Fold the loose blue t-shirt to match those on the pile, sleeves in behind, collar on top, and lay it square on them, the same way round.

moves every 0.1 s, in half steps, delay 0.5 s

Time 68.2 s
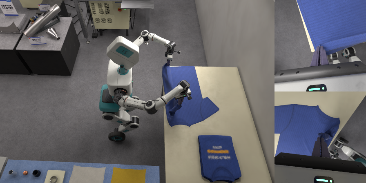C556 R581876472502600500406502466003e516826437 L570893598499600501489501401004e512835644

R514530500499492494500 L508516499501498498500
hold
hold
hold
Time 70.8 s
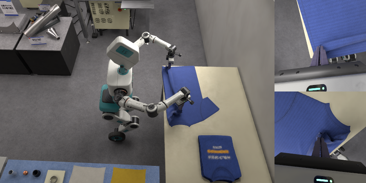C556 R583895471500600500416500446003e518834435 L573903598500600500494500400004e514840644

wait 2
R482470502500512500500 L491488499
R463440504500524500500 L483474500
R456428503500526500500 L478468499
R456432503500526503500 L478470499
R456434503500528503500 L476470500
R454436507499528502500 L472466502
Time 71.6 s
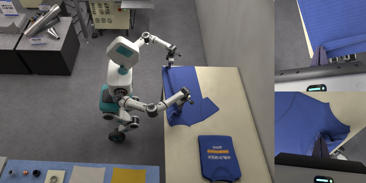C556 R583895471500600500415500447003e518835435 L572903598500600500494500400004e514840644

R454436507499530502500e476462496 L472466502
R452438505500530503500 L469468503
R437442507502532501500 L460468501
R421452508500534500500e450462477 L449472503
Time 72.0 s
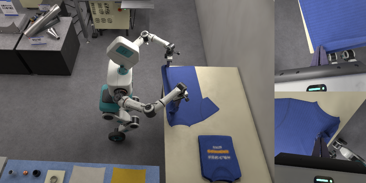C556 R574879472500600500406500466003e513828431 L568896598500600500494500400004e511838646

R419492507500534500500e449474469 L446494504
R427532507500532503500e460500462 L449518503
R446548504502528504500 L460530501
R464540502502524501500 L470528501
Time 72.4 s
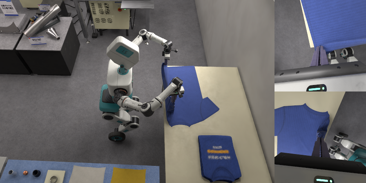C556 R563865474500600500401500488003e507821429 L561889598500600500494500400004e508835649

R482522502 L484516501
R494506501
L500502500
R500500500500502500500
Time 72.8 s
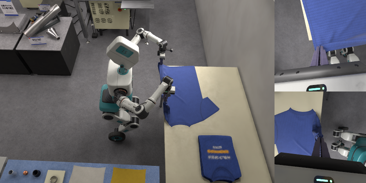C556 R546866475500600500401500513003e497816422 L549889599500600500494500400004e502835654

hold
hold
hold
hold
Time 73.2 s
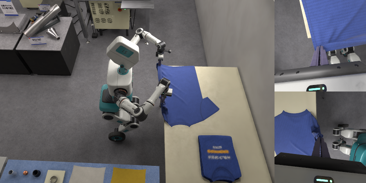C556 R542870475500600500402500521003e495818419 L547892599500600500494500400004e500837656

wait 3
R517482497500490500500 L515482496
R537466496500478500500 L530466492e517476480
R552466495499472502500 L537470492
R557476496500470500500 L537484496
R553500498500472500500 L530500499
R544526497498478499500 L524510500
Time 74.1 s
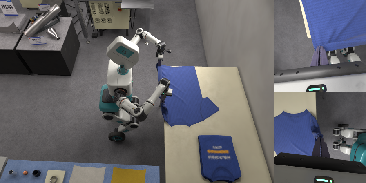C556 R542870475500600500402500521003e495818419 L547892599500600500494500400004e500837656

R541536497500480497500 L523516499
R541536497500480497500 L521518498
R541538497500480500500e520512514 L521518498
R543540498500480500500 L522520501
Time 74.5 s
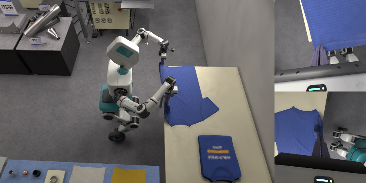C556 R553863474499600500400499501003e501817425 L554886598499600500494500400004e504833651

R543540498501480498500 L522520501
R541540497500480497500 L521520498500500497500
R544540497498480499500 L520520497
R544542497500480500500 L518520498
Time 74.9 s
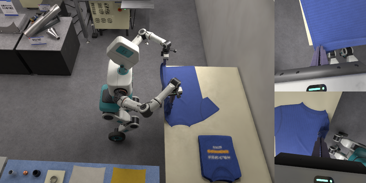C556 R562870474500600500401500485003e506820428 L559889597500600500494500400004e507834649

R543542498500482500500 L520520499
R544544497500482497500 L520520499
R554554496500482497500 L523524499
R564566496500482500500 L526528498
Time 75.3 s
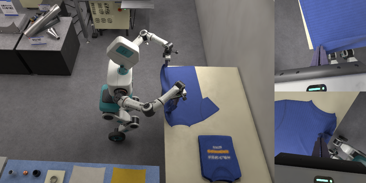C556 R572879473500600500405500470003e511824431 L564894597500600500494500400004e509836648

R556568498500486500500 L524532500
R537560499500490497500 L517530500
R518534498 L508516499
L503504500
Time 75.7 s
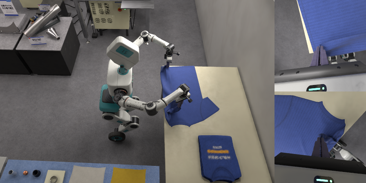C556 R581888473499600500410499456003e517829436 L568898597500600500494500400004e512838646

R500500500
hold
hold
R500500500500498500500
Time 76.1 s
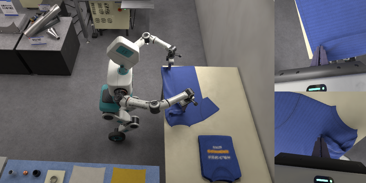C556 R593902472499600500415499447003e524838444 L573905597500600500494500400004e514840644

hold
hold
hold
hold
R503508500 L504506501
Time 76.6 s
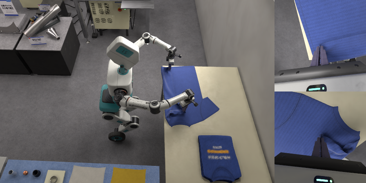C556 R593904472500600500415500447003e524839444 L573905596501600500494500400004e515841644

R505514496500500500517 L507512500502500501517
R505510496 L504510501
L502504501500500500500
R500500500
hold
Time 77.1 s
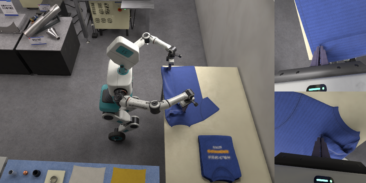C556 R593904472500600500416500446003e524839444 L574905597501600500494500400004e514841644

hold
R500500500500500500516 L500500500500500500516
R500498500
L500498500
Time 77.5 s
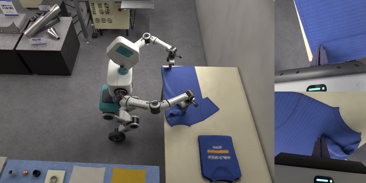C556 R594906472500600500416500446014e524840445 L574907597500600501494501400013e515841643

hold
R499496502 L501496498
R497482500 L503482500
R494464501 L502464501
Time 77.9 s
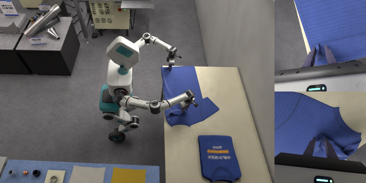C556 R594906471500600500416500446036e524840445 L574907597500600500494500400037e515841643

R490444500 L503444502
R488434499 L506434502
R490440500 L506442502
R493458503e495474507 L503456502e499476492
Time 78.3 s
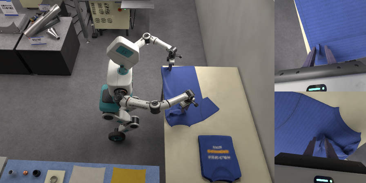C556 R594905472500600500416500446036e524839445 L575906597500600501494501400037e515841643

R497478500 L502478501
hold
hold
hold
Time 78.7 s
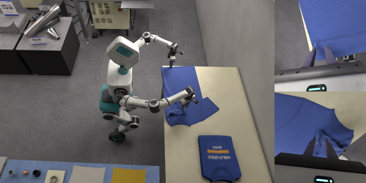C556 R592892471500600500416500446036e523834444 L576894597500600500494500400037e515837641

hold
B507500499
B519500499
B533500498
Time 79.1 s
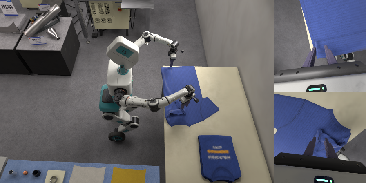C556 R592888472500600500416500446036e522831445 L576890597500600500494500400037e515834640

B544500497
B552500497
B558500497
B561500496
B560499496
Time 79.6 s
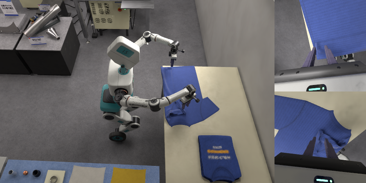C556 R595888471500600500416500446036e525831445 L579889597500600500494501400037e519834640

B556499496
B549500497
B540500498
B528500498
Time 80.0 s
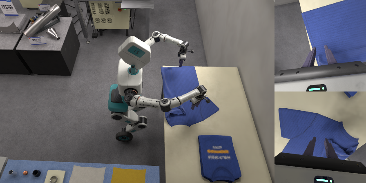C556 R617888469500600500415500447036e547831444 L602890595500600500493500400037e542834639

B515500499
hold
hold
hold
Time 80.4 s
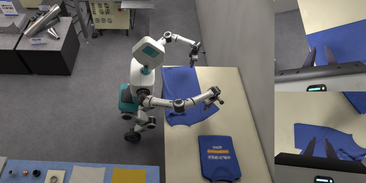C556 R641888466500600500415500448036e571831442 L629890593500600501492501400037e569834637

hold
hold
hold
R511508505497496498504 L501508506500498500504
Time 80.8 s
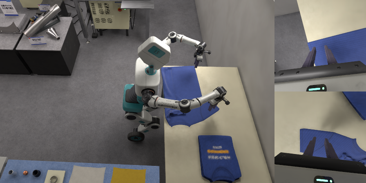C556 R649888466500600500414500448036e579831441 L637890592500600501491500400037e577834636

R524518512493490495500 L504516512
R536530518490482490500 L505528521500496500500
R547536521488478486500 L506534523500492500500
R552536524485478487500 L504536525500492500500
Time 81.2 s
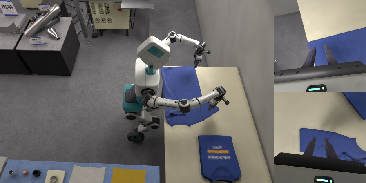C556 R649888466500600500414500448036e578831441 L636890592500600501491501400037e577834636

R552538524485478487500 L506536526500494500500
R552538524486476485500 L506536526500494500500
R550536523486478485500 L504532525498494499500
R542528520488482489500 L503528520500494500500
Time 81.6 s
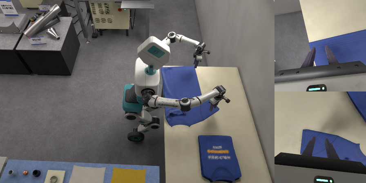C556 R655893469505600494420501440040e581833445 L637894595500600501494501400041e577836638

R530522514493486493500 L504522515500496500500
R517522504496494495500 L503522507
R504526501 L500526503
R500524503 L500524500
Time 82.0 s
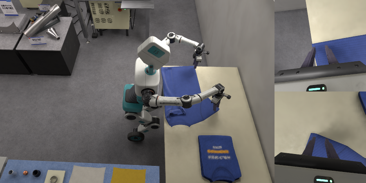C556 R666901474517597485432501427040e585837454 L639902601500600500500500400041e575839640

R500518500 L500516500
R501512498 L500512500
R500508500 L500510500
R500506500 L500506500
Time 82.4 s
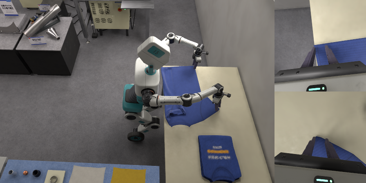C556 R672907476523596482438500422040e587841460 L639908603500600500502500400041e575842642

R500506500 L500506500
hold
R500506500
hold
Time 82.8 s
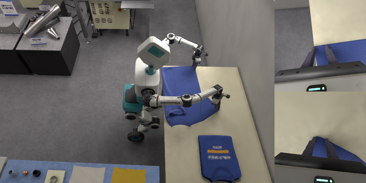C556 R672911476523596482438500422040e587843460 L639911604500600500502500400041e575844642

hold
R498506499500500500493 L500506497500500500492
R496506495500500500490 L499506494500500500490
R496506495 L500506493
R496506495 L500506493
R496506495 L500506493499500502491
R496506495499500502490 L500506493499500502490
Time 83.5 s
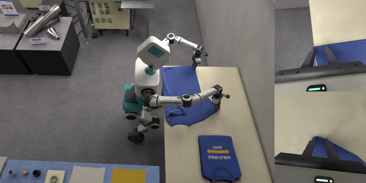C556 R672911476523596482438500422040e587843459 L639912604500600500502500400041e575844642

R495506494 L500506493500500500497
R495506494502500501492 L500506493500500500492
R497506493 L500506493
R497506493499500502497 L502506494500500500497
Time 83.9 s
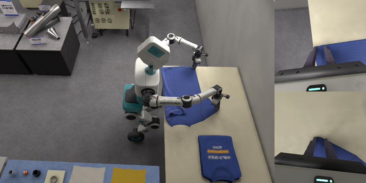C556 R671911476524595482438500422030e587842457 L639912603500600500502500400031e575844642

R496506495 L502506494
R496506495499500502495 L500506493500500500495
R496506495500500500495 L500506493500500500495
R496506495 L502506494
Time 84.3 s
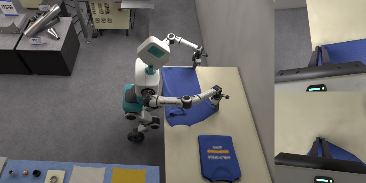C556 R670911475524596482438501422013e586842455 L639912601500600500502500400013e576844641

L501506496
R500506497
hold
hold
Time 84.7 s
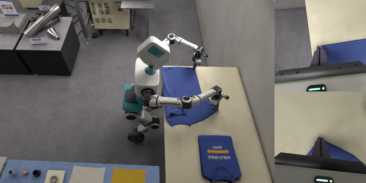C556 R670911474523596482438500422003e586842455 L639912600500600500502500400003e576844641

R501496498 L505494496
R502486497 L509482494
R506484495 L515484493
R507490490501502498500 L519492491500502500500
R510498485503504495500 L526498487499504502500
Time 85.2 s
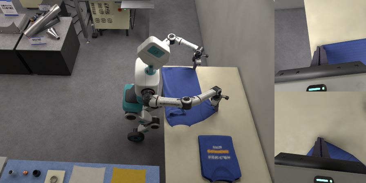C556 R669911473524595482438501422003e586841453 L639912599500600501502501400003e576844640

R514500480503504492500 L533498484500506500500
R515498479503504492500 L534498483
R515498479503504492500 L536498484500504497500
R515498479503504492500 L536500484498506499500
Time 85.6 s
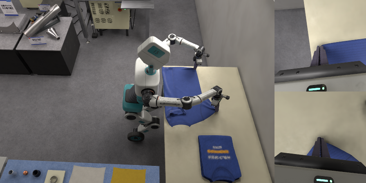C556 R670909472523596482438500422003e586841454 L641909598500600500502500400003e578843639

R513498478503504492500 L536500484500506500500
R515498479503504492500 L534498483501506498500
R514498480502504494500 L534498483501504498500
R512498484502502494500 L528500488501504498500
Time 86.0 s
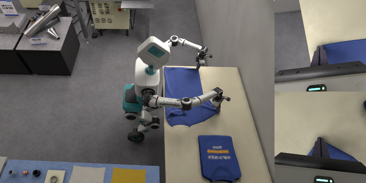C556 R672908469527595483436505424003e585841451 L648909595500600500499500400003e582843632

R509498487 L520500492
R505498493501502498500 L511498495
hold
hold
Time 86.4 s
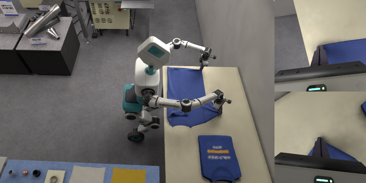C556 R676908464532593484434510426003e584841447 L655908591500600500494500400003e587844623

hold
hold
hold
hold
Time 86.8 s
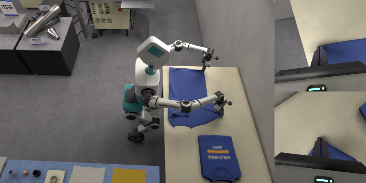C556 R677907461534593485433513427003e583841446 L660908589500600500493500400003e590844616

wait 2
R486492502505508503500 L490496500499514502500
R473480503509516504500 L482492502499528502500
R470464504511518505500 L482486502500532500500
R469456503510518507500 L487484501500532500500
R470452504509518509500 L490486500500532500500
R470454504509518509500 L490488500500532500500
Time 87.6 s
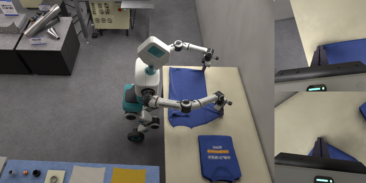C556 R677907461534593485433513427003e583841446 L660908589500600500493500400003e590844616

R470456504510518507500 L489488502500532500500
R469458503510520507500 L489488502499530502500
R469460503509520509500 L489488502499530502500
R468462504506518509500 L489488502500532500500e493488510
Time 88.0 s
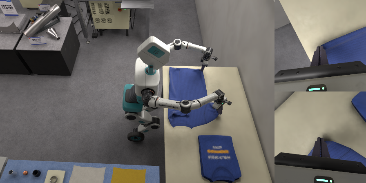C556 R671900462529595488423515438003e581837443 L657905590500600500470500405003e588843620

R467464506507518507500e491474499 L489488502500532500500
R465464505507520507500 L487488501500532500500
R463466504506520509500 L487490501500532500500
R463468504506518509500 L489490502500530500500
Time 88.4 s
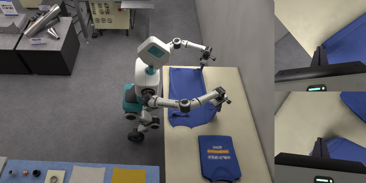C556 R664890463522597491414515450003e580832442 L654903590500600500448500415003e587842623

R463468504506520509500 L487490501500530500500
R461468504506520509500 L486490502502532501500
R459470506506518509500 L486492502502532501500
R458472504506520509500 L486492502500532500500
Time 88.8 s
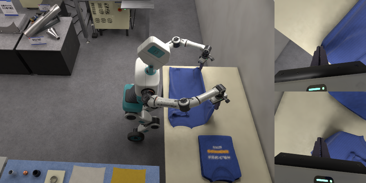C556 R657882464515599493407512464003e577827442 L651900590500600500429500430003e585840625

R455474505506520509500 L486492502500532500500
R455472505506520509500 L486492502499530502500
R454474507503520507500 L484492501499530502500
R451474507500518503500 L483492503500532500500
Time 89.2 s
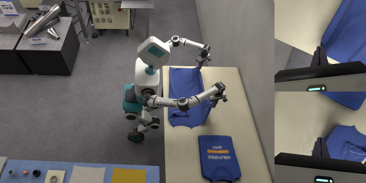C556 R649874464508600496402507479003e575824440 L649898590500600500414500449003e584839627

R447472506500518503500 L482492502500532500500
R447476506502520501500 L482494502500532500500
R449506506500520500500 L484502501500532500500
R452536505499520502500e472504463 L487510501500530500500
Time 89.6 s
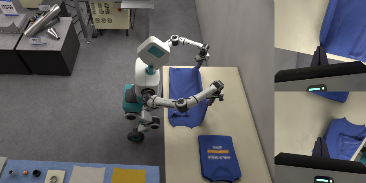C556 R639868466502600500400502494003e572821437 L646896591500600500404500472003e582839630

R458544504500518503500 L487514501502530501500
R459540506502518501500 L488512504502532501500
R463536504502520501500 L489510502499532502500
R466534503502520501500 L490512500499532502500
